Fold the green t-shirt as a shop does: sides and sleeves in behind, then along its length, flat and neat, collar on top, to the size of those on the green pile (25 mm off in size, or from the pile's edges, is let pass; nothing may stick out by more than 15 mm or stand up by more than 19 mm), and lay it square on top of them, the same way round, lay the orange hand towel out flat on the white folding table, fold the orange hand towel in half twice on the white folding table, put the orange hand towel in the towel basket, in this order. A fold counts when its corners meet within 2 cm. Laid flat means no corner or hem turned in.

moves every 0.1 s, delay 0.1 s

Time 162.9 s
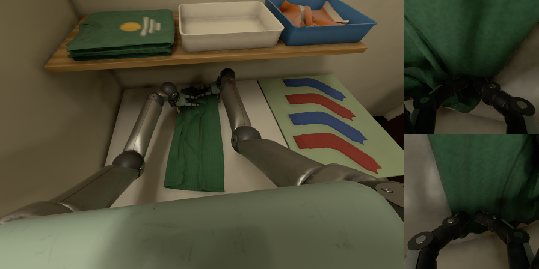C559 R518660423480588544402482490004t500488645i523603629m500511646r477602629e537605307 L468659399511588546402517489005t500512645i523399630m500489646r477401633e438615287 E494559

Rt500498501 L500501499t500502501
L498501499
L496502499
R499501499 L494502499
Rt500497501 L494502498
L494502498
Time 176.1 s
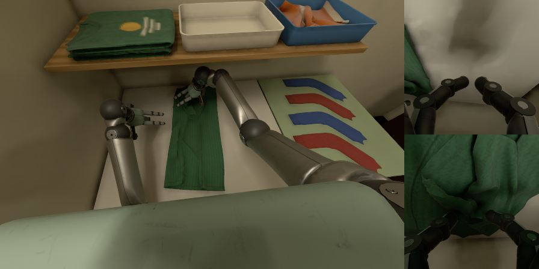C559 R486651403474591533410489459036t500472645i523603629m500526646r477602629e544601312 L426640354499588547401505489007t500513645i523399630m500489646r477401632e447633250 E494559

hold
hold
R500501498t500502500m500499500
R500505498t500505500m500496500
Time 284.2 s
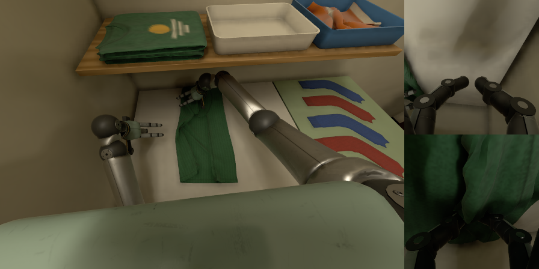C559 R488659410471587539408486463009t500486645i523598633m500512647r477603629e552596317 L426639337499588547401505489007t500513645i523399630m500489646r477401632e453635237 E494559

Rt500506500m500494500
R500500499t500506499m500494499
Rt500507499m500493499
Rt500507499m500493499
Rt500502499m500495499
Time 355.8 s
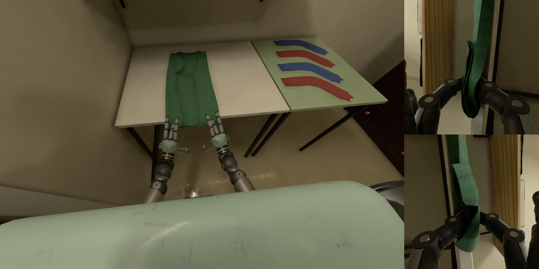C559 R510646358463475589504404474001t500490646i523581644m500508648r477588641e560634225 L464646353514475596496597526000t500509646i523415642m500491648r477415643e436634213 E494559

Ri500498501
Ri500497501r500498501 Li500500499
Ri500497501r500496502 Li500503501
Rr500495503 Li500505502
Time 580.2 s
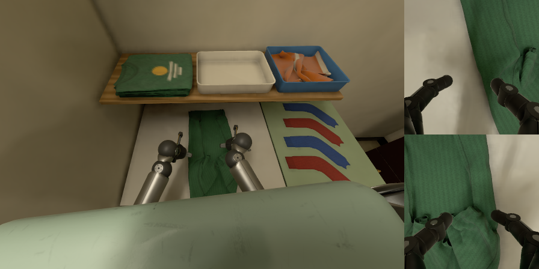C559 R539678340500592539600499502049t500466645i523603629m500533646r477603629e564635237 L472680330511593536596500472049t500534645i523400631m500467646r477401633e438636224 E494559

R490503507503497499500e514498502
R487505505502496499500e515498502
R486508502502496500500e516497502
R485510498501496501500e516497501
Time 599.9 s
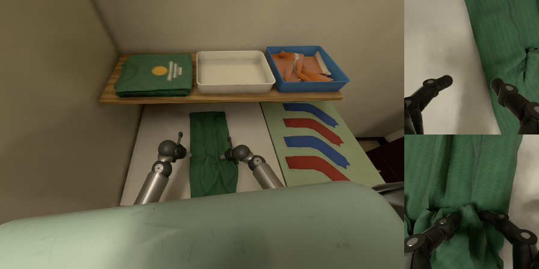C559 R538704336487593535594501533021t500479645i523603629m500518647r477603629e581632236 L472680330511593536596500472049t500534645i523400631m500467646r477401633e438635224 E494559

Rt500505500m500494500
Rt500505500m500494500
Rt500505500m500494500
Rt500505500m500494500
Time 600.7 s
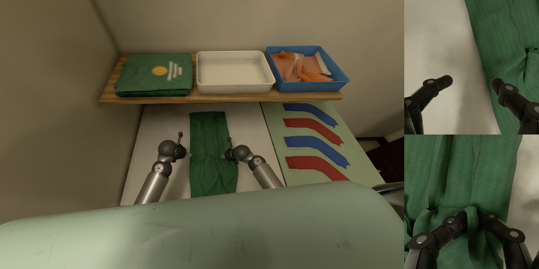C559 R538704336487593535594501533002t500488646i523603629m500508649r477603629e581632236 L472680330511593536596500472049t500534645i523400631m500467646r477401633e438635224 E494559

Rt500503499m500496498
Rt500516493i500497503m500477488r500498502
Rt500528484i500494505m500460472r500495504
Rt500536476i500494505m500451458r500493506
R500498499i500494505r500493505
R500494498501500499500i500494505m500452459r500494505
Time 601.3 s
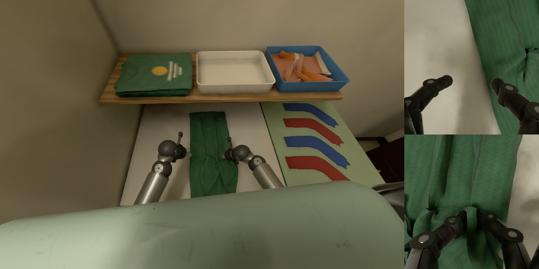C559 R538704336487593535594501533000t500489646i523598633m500507648r477599633e581632236 L472680330511593536596500472049t500534645i523400631m500467646r477401633e438635224 E494559

R500491497t500535477i500494505r500494505
R499489497i500493505r500493504
R499488497r500495504
R499488497r500496503
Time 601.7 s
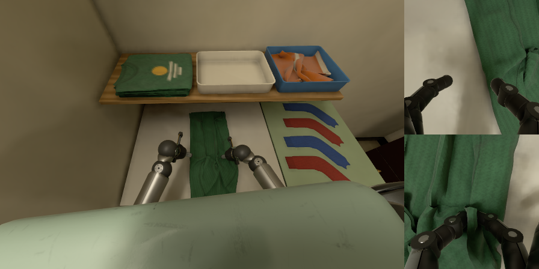C559 R538701335488593536594499533000t500489646i523592638m500507648r477591638e581632235 L472680330511593536596500472049t500534645i523400631m500467646r477401633e438635224 E494559

R499489496i500498501r500494504
R499489496i500497502r500497502
R499489495i500497502r500501499e499499497
R499490496i500497502r500501499e499500498
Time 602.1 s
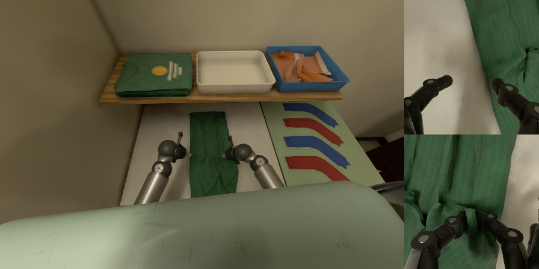C559 R538696334488593536594499533000t500489646i523588641m500507648r477585642e580632232 L472680330511593536596500472049t500534645i523400631m500467646r477401633e438635224 E494559

R500492497i500499500e498500498
Rr500498501
Rr500497502
Ri500497502r500497502
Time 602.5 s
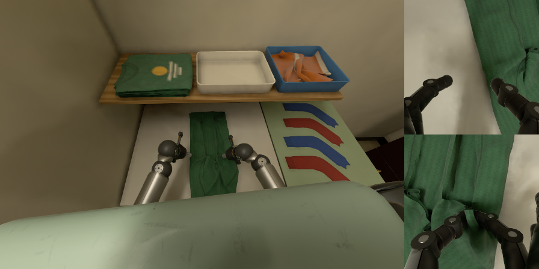C559 R538693333488593536594499533000t500489646i523585642m500507648r477586642e580632231 L472680330511593536596500472049t500534645i523400631m500467646r477401633e438635224 E494559

Ri500495502
Rr500499500
Ri500498501r500501499
Ri500497501r500500499
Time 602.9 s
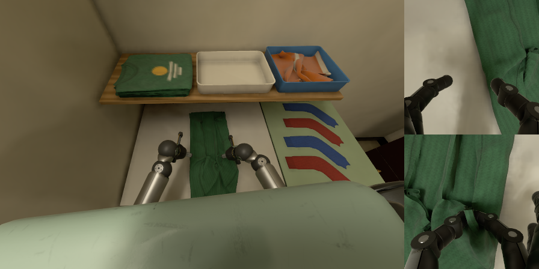C559 R538693333488593536594499533000t500489646i523580644m500507648r477583643e580632231 L472680330511593536596500472049t500534645i523400631m500467646r477401633e438635224 E494559

Rr500498501
Rr500496502
Rr500496502
hold
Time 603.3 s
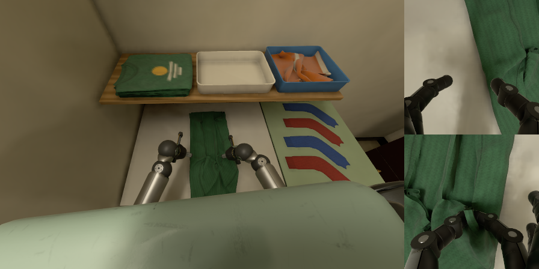C559 R538693333488593536594499533000t500489646i523578645m500507648r477580644e580632231 L472680330511593536596500472049t500534645i523400631m500467646r477401633e438635224 E494559

hold
Rr500498501
hold
R500498499
R501492497503500502500r500499500
R503486495507500504500
R505483493509500504500
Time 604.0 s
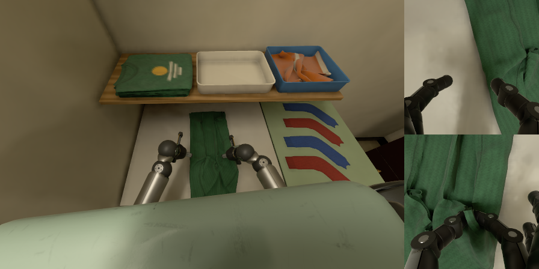C559 R538691332486591538594500533000t500489646i523578645m500507648r477577645e580632230 L472680330511593536596500472049t500534645i523400631m500467646r477401633e438635223 E494559

R507483493509500504500
R507484494510501505500
R508485495510501505500
R509486494511500506500
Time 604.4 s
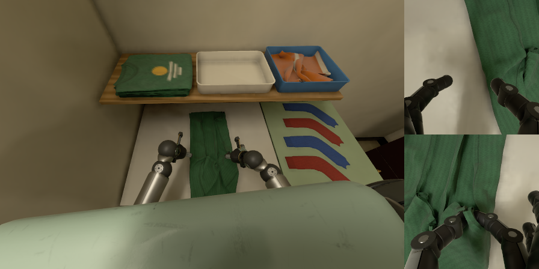C559 R541684330480584551594502533000t500489646i523578645m500507648r477577645e587627221 L472680330511593536596500472049t500534645i523400631m500467646r477401633e438635224 E494559

R511487495511499506500e517485478
R513489495509496505500e522484486
R515490496507492505500
R517491497506489506500
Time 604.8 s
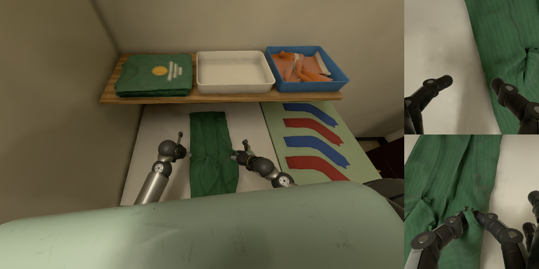C559 R547678329470573561592505539000t500489646i523578645m500507648r477577645e597619212 L472680330511593536596500472049t500534645i523400631m500467646r477401633e438636224 E494559

R518492497506488506500
R519492496505488505500
R520493496505489505500
R520494497505489505500
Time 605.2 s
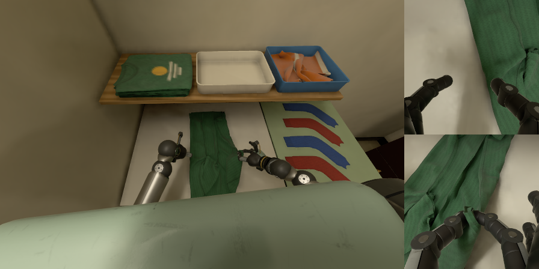C559 R553675328455566560584508554000t500489646i523578645m500507648r477577645e606614213 L472680330511593536596500472049t500534645i523400631m500467646r477401633e438635224 E494559

R521495497505489505500
R522495498505490505500
R521496499504490505500
R521497499504491504500
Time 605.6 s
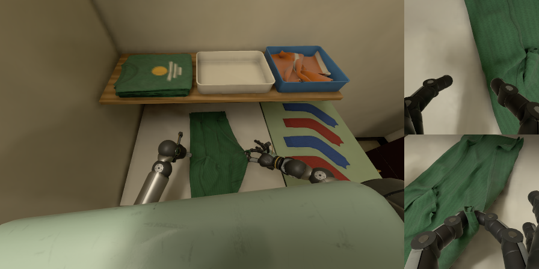C559 R562673327441558556574510566000t500489646i523578645m500506647r477577645e615607215 L472680330511593536596500472049t500534645i523400631m500467646r477401633e438635224 E494559

R520497499504492503500
R520498499504492503500
R518499500504492504500
R511499500
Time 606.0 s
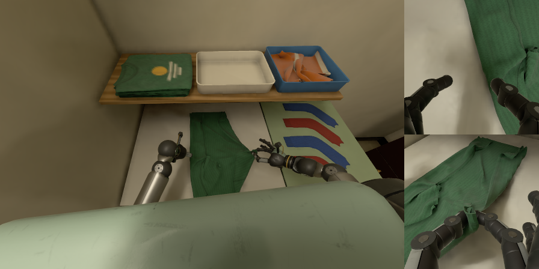C559 R571672327431551552564510576000t500489646i523578645m500506647r477577645e621603220 L471680330511593536596500472049t500534645i523400631m500467646r477401633e438635224 E494559

hold
Rm500452460
hold
hold
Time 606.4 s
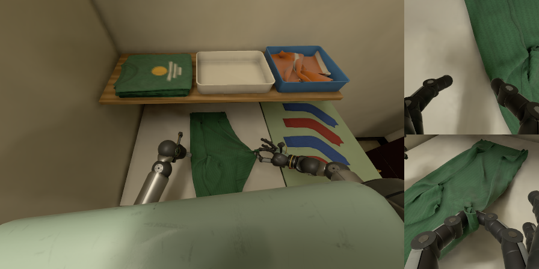C559 R573672327429550550562510578000t500489646i523578645m500506647r477577645e622602223 L471680330511593536596500472049t500534645i523400631m500467646r477401633e438635224 E494559

R500499499500499500500
hold
hold
hold
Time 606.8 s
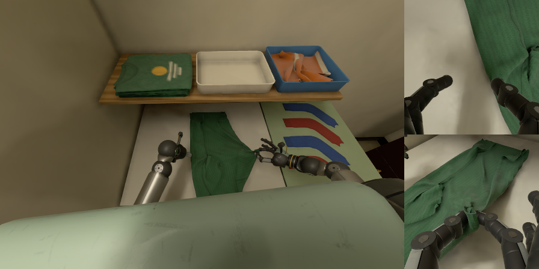C559 R573672327429550550562510578000t500489646i523578645m500506647r477577645e623602223 L471680330510593536596500472049t500534645i523400631m500467646r477401633e438635224 E494559

hold
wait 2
L509500497501501500500t500497500i500498498m500503500
L518500495501502499500t500494500i500499499m500508499r500497497
L522500494501502499500t500499500i500498498m500501500r500496496
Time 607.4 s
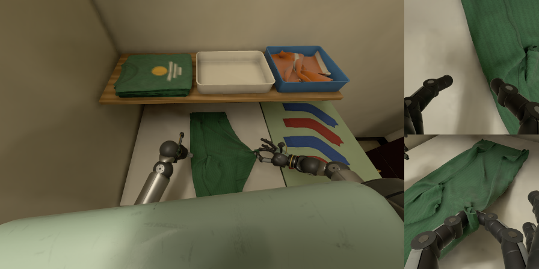C559 R573672327429550550562510578000t500489646i523578645m500506647r477577645e623602223 L475680329511592536595500470045t500533645i523400632m500470646r477402633e437635224 E494559

L524500494502502500500t500497500m500504500
L525500494502503500500t500501500i500496496m500498501r500496496
L526501494501503499500
L528501493501503499500
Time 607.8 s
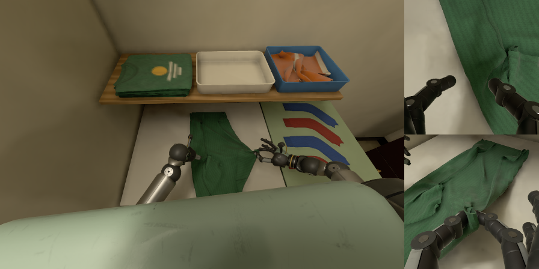C559 R573672327429550550562510578000t500489646i523578645m500506647r477577645e623602223 L485680327513592538594500467042t500531645i523400632m500471646r477402633e433635227 E494559

L529502493502503499500i500497498
L529502493502503499500r500496496
L531503493501503499500i500497497
L530504494501503499500
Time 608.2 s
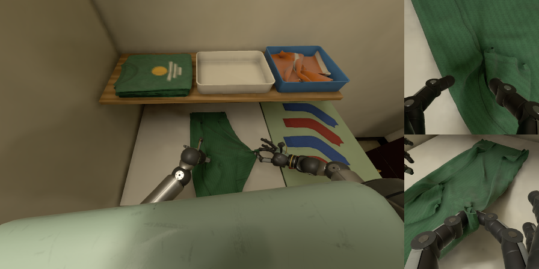C559 R573672327429550550562510578000t500489646i523578645m500506647r477577645e623602223 L498682325515591539593500463044t500532645i523399630m500470647r477402633e432635232 E494559

L529505494501503499500i500499499
L526507494501503500500r500496496
L526509493501503500500e509500511
L524510494501503499500e510500508
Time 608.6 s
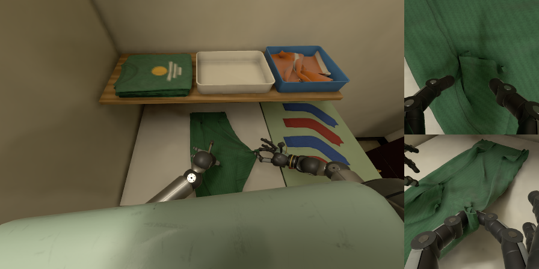C559 R573672327429550550562510578000t500489646i523578645m500506647r477577645e623602223 L511685323517590540591501459044t500532645i523397629m500470647r477403634e435635238 E494559

L522511495
L520510496500502499500r500496497
L518509496
L511506496
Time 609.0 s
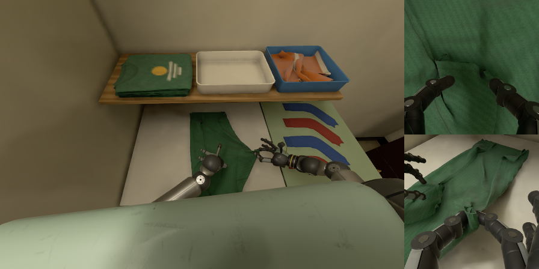C559 R573672327429550550562510578000t500489646i523578645m500506647r477577645e623602223 L520689321519590539590500456044t500532645i523397629m500470647r477402633e440635241 E494559

L503501498501501500500r500496496
L499499499
Lr500496497
hold
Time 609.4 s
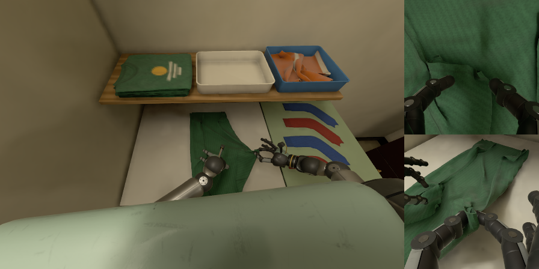C559 R573672327429550550562510578000t500489646i523578645m500506647r477577645e623602223 L522690321519590540589500455044t500532645i523397629m500470647r477401632e442635241 E494559

hold
L499500498r500499499
hold
hold
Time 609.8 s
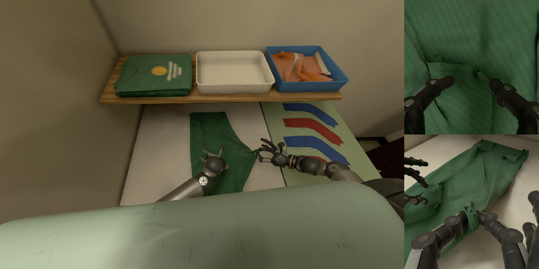C559 R573672327429550550562510578000t500489646i523578645m500506647r477577645e623602223 L522691320519590540589500455044t500532645i523397629m500470647r477397629e441635241 E494559

hold
L502503497t500497500m500504500
L505506496i500501501m500506499
L507507495t500487497i500504504m500520494r500504503
L507508495t500498500i500500501m500501500r500500499
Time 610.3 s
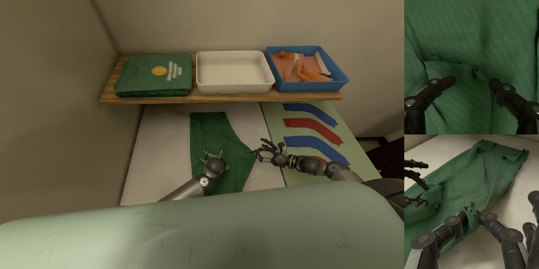C559 R573672327429550550562510578000t500489646i523578645m500506647r477577645e623602223 L524693320519590540589500455038t500530645i523398629m500474646r477398629e443635241 E494559

L506510495499500499500t500495499m500506499r500501500
L505511496t500503502m500491503r500497498
L503511497t500502501i500499499r500499500
L502511498r500499499
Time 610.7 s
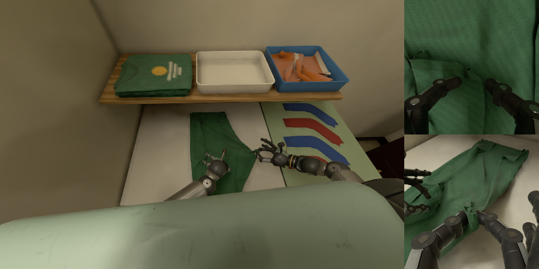C559 R573672327429550550562510578000t500489646i523578645m500506647r477577645e623602223 L527697318520590539589499455030t500526644i523399630m500478646r477397629e446635240 E494559

L500511498i500498498
L499511499m500499500
L499510499
L499509499r500499500e501500503
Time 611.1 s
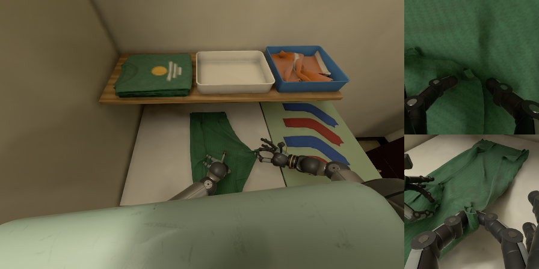C559 R573672327429550550562510578000t500489646i523578645m500506647r477577645e623602223 L527702318520590539589499455035t500527645i523399631m500474647r477398629e447635239 E494559

L499505499
hold
hold
hold
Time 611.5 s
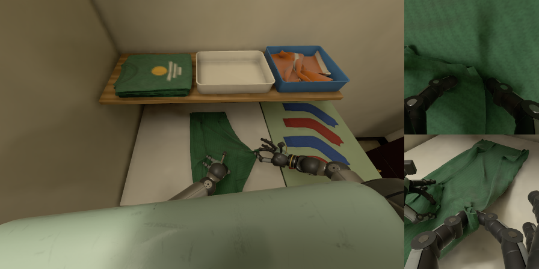C559 R573672327429550550562510578000t500489646i523578645m500506647r477577645e623602223 L527704318520590539589499455035t500527645i523399631m500474647r477397629e447635240 E494559

L500500499502499503500
L500501499503499505500
L500501500502500504500
hold
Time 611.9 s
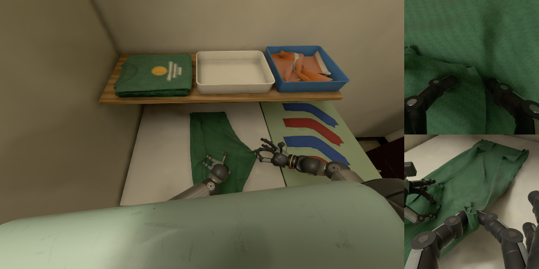C559 R573672327429550550562510578000t500489646i523578645m500506647r477577645e623602223 L527705318516590541590505456035t500527645i523399631m500474647r477397629e447635242 E494559

hold
hold
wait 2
L500500499
hold
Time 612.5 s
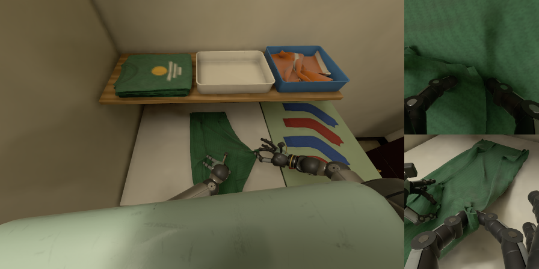C559 R573672327429550550562510578000t500489646i523578645m500506647r477577645e623602223 L527705318515590541590505456035t500527645i523399631m500474647r477397629e447635243 E494559

hold
L499499499
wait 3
L499500499t500499500i500498498m500502500
L499501499t500495500m500505500
hold
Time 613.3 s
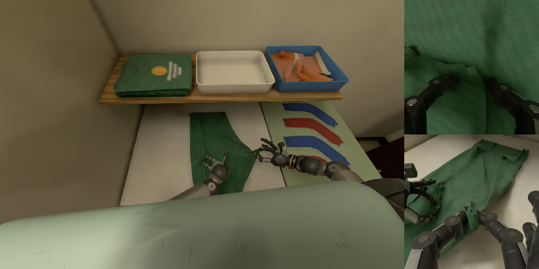C559 R573672327429550550562510578000t500489646i523578645m500506647r477577645e623602223 L527705318515590541590505456035t500527645i523399631m500475647r477397629e447635243 E494559

Lt500495500m500505500
L500500498t500495500m500505500
Lt500495500m500505500
Lt500495500m500506500
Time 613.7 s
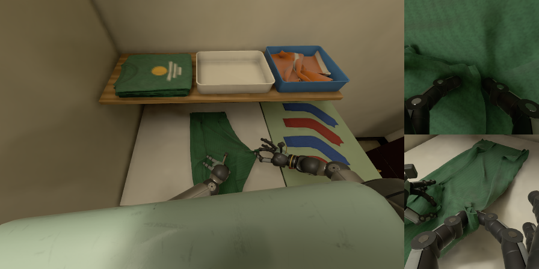C559 R573672327429550550562510578000t500489646i523578645m500506647r477577645e623602223 L527706318515590541590505456023t500521645i523399631m500480647r477397629e448635243 E494559

L500500499t500495500m500506500
L501500499t500495500m500506500
Lt500495500m500506499
L500500499t500495500m500506499
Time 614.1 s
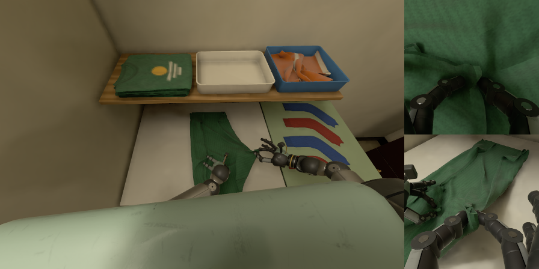C559 R573672327429550550562510578000t500489646i523578645m500506647r477577645e623602223 L528706318515590541590505456013t500516645i523399631m500486647r477397629e448635243 E494559

L500500498t500495500m500506500
Lt500495500m500505500
L501500498t500495500m500506500
Lt500495500m500507499
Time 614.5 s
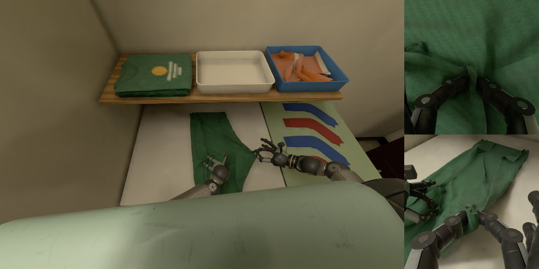C559 R573672327429550550562510578000t500489646i523578645m500506647r477577645e623602223 L528706317515590541590505456004t500512645i523399631m500490647r477397629e448635243 E494559

Lt500495500m500507499
Lt500494500m500507499
Lt500494499m500502499
L500501499t500492497i500498498m500512495
L500501499t500480489i500501501m500531482r500503503
Lt500470480i500504503m500545466r500506505
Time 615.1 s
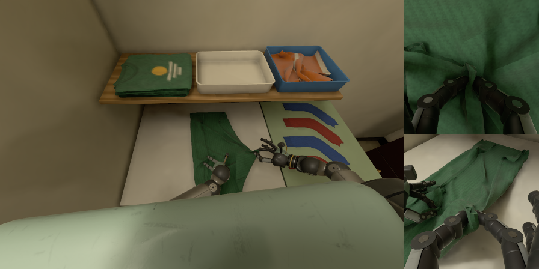C559 R573672327429550550562510578000t500489646i523578645m500506647r477577645e623602223 L529705317515590541590505456000t500508646i523400631m500491648r477398629e448635243 E494559

R499499499 Lt500467477i500507505m500549460r500507506
Li500507506r500506505
L500499499i500507505r500506505
L500497499i500507504r500506505
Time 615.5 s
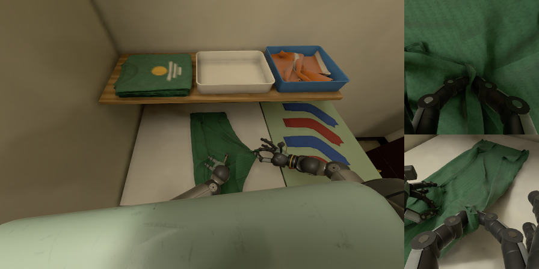C559 R573672327429550550562510578000t500489646i523578645m500506647r477577645e623602223 L529705317515590541590505456000t500508646i523407637m500491647r477405635e448635243 E494559

L500495498i500507504r500506504
L499493498500501500500i500507504
L499493498i500507504r500503502
L500493499i500507504r500505503
